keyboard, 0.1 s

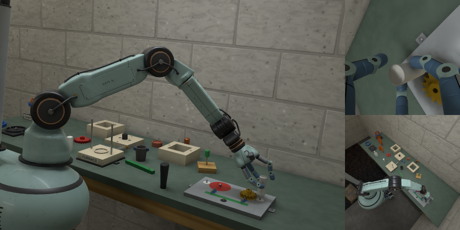R 374 516 1241, 65 73 -23, -68 69 26, 35, tips 0 -33 146, 19 10 147, -19 10 147. Base. Camera 606, 2 23 97, 100 -7 0

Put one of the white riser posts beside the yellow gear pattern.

> x15
